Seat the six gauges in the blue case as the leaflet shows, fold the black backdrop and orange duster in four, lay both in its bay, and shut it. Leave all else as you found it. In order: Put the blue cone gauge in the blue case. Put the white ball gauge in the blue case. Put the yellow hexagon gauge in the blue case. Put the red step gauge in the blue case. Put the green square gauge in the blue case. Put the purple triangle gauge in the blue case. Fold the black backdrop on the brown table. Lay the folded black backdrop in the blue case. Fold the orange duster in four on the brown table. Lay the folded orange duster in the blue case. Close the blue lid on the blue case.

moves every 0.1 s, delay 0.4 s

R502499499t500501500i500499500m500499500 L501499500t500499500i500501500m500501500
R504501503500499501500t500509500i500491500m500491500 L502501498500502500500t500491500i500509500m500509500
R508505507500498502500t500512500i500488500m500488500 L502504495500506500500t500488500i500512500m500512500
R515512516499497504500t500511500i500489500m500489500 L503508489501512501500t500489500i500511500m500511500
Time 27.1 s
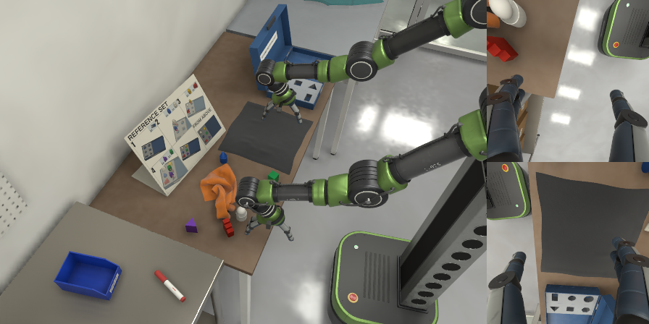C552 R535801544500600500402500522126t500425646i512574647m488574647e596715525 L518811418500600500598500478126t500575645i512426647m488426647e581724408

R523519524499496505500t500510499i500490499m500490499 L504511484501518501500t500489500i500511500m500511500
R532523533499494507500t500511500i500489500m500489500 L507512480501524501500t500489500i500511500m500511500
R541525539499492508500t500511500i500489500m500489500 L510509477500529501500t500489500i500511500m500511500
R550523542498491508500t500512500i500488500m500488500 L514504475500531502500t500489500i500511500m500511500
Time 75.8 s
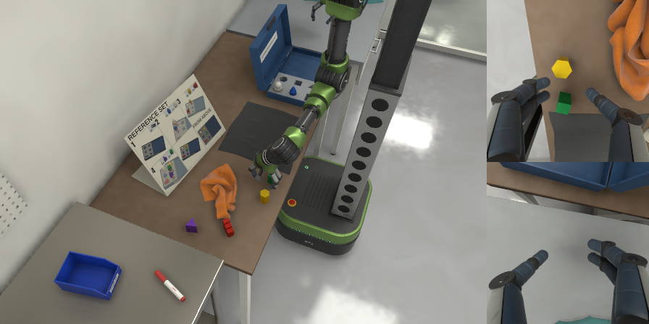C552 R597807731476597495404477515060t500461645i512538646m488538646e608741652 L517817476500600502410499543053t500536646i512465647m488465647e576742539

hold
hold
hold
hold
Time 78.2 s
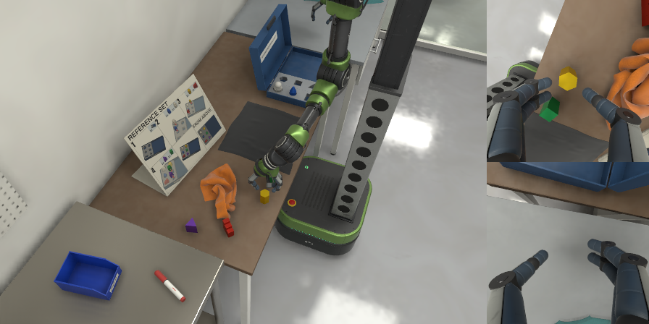C552 R597807731476597495404477515060t500461645i512538646m488538646e608741652 L517822472500600500400500500045t500530645i512469646m488468646e578742542

hold
L501505499
hold
Lt500496500i500505500m500505500
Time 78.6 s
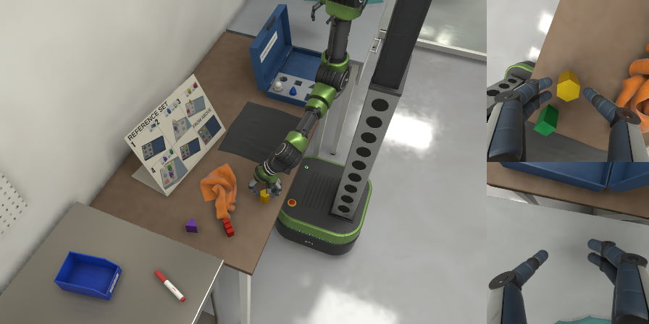C552 R597807731476597495404477515060t500461645i512538646m488538646e608741652 L517830472500600500400500500047t500532646i512468647m488468647e577742540

Lt500495500m500506500
Lt500495500i500505500m500506500
Lt500495500i500505500m500506500
Lt500495500i500505500m500506500
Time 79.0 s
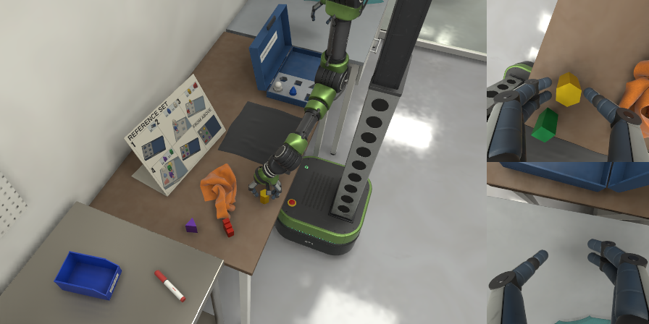C552 R597807731476597495404477515060t500461645i512538646m488538646e608741652 L517831471500600500400500500046t500532645i512469647m488469647e576742539

Lt500495500i500505500m500506500
Lt500499500i500505500m500506500
Lt500501500i500506500m500501499
Lt500492497i500506498m500507497
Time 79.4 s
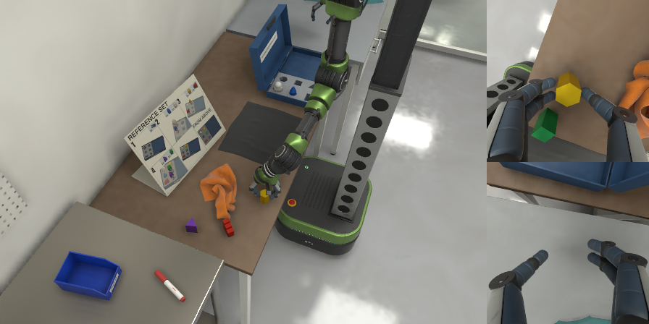C552 R597807731476597495404477515060t500461645i512538646m488538646e608741652 L517831471500600500400500500033t500526645i512475647m488476647e576742539

Lt500482494i500510496m500512495
Lt500476490i500514494m500517494
Lt500478492i500515495
hold
Li500516494
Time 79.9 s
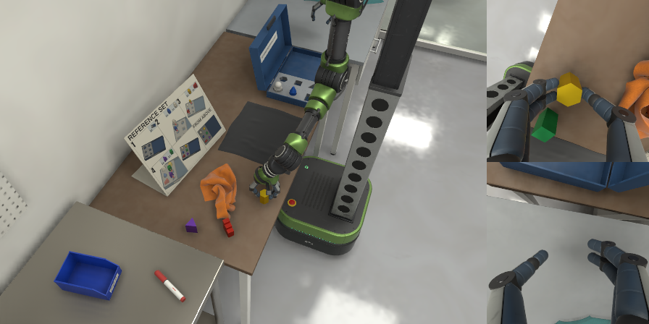C552 R597807731476597495404477515060t500461645i512538646m488538646e608741652 L517831471500600500400500500030t500525645i512479647m488479646e576742539

hold
hold
L500492500
L500484500
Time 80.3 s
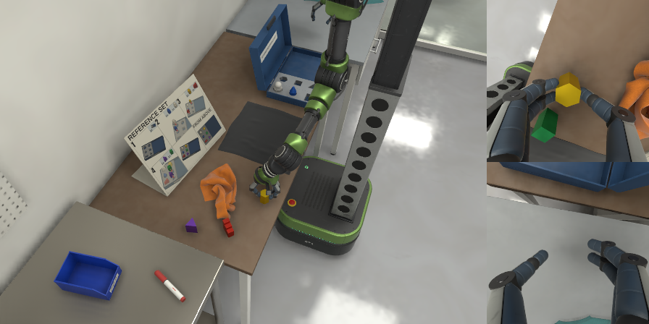C552 R597807731476597495404477515060t500461645i512538646m488538646e608741652 L517831471500600500400500500028t500523644i512478646m488478646e576742539

L501472500
L501466500
L500473504501504500500
L498486509502509499500
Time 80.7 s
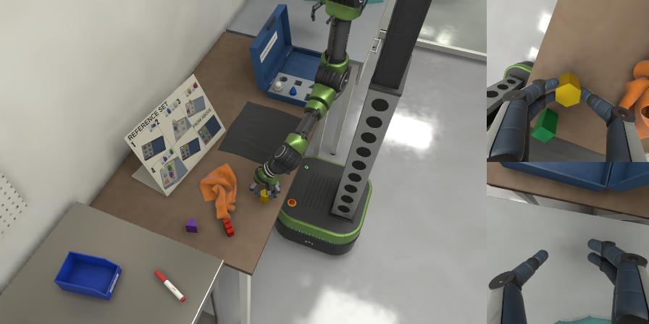C552 R597807731476597495404477515060t500461645i512538646m488538646e608741652 L517830471500600500400500500028t500523644i512478646m488478646e577742540

L496498518503517499500
L495503522503522500500
L496503518503518500500
hold
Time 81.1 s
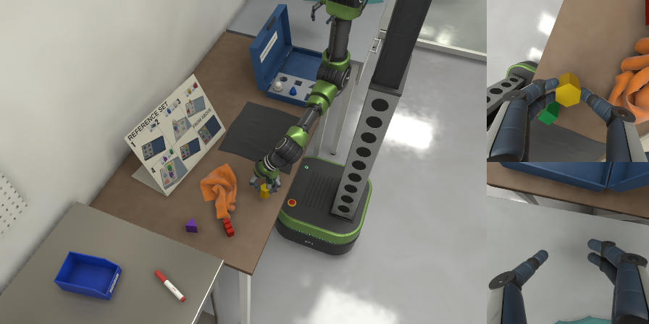C552 R597807731476597495404477515060t500461645i512538646m488538646e608741652 L517820472500600500400500502028t500523644i512478646m488478646e578742542

L500500503
hold
hold
L498502512502512501500
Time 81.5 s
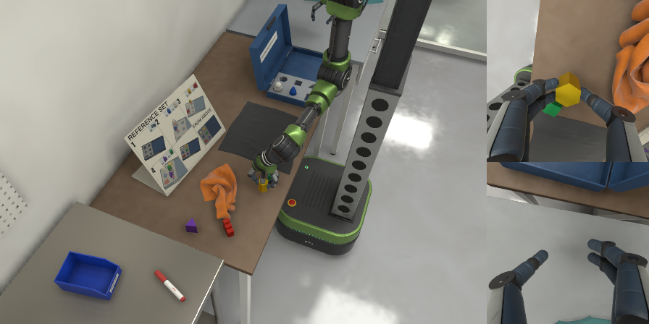C552 R597807731476597495404477515060t500461645i512538646m488538646e608741652 L515821479501600503403500523028t500523644i512478646m488478646e579742542

L496503524504524501500
L494504534505533502500
L494504537505535502500
L494504539505536503500
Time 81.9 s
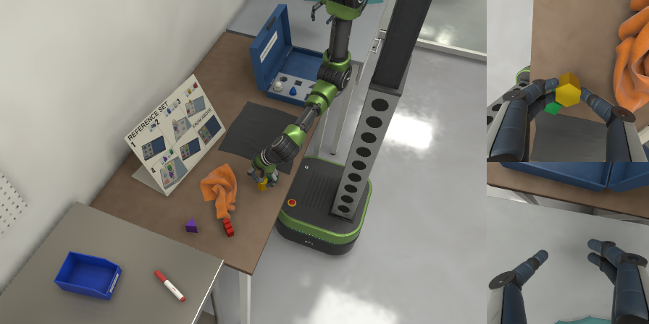C552 R597807731476597495404477515060t500461645i512538646m488538646e608741652 L515821480501600504403500525028t500523644i512478646m488478646e579742541

L495503539505536503500
L497502539505535504500
L498502539505535504500
L499501540506535505500
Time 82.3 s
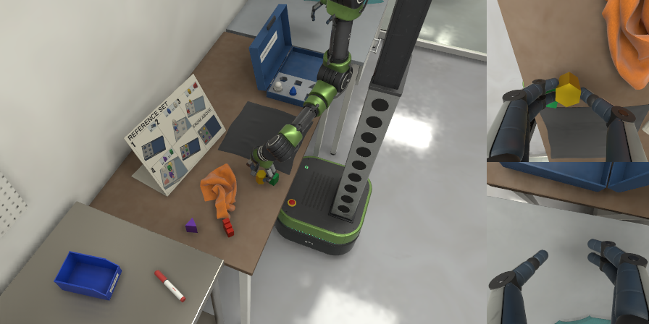C552 R597807731476597495404477515060t500461645i512538646m488538646e608741652 L513823491501600508419496559028t500523644i512478646m488478646e579742539

L500500540505535505500
L501499540505535506500
L502499540505535507500
L503499540505535507500
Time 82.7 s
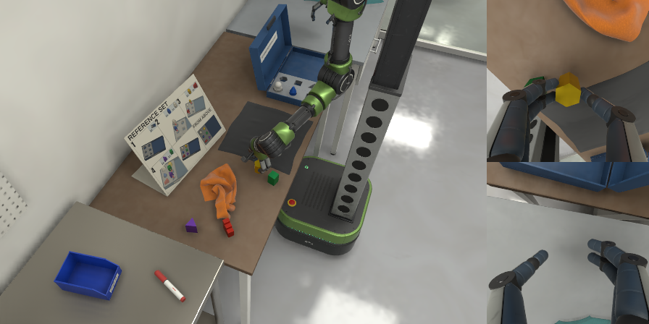C552 R597807731476597495404477515060t500461645i512538646m488538646e608741652 L512824504501599512447491584028t500523644i512478646m488478646e580742538

L504499540504535508500
L504499539504534508500
L505499538503534509500
L506499537503534509500
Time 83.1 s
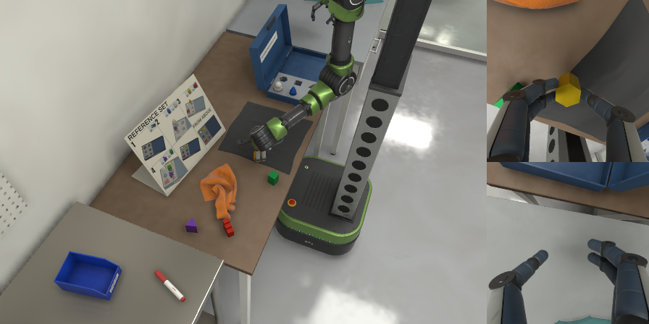C552 R597807731476597495404477515060t500461645i512538646m488538646e608741652 L511824520500599517492483598028t500523644i512478646m488478646e582742535

L507499537503534509500
L507499536503534510500
L507499536503534510500
L508500535502534510500
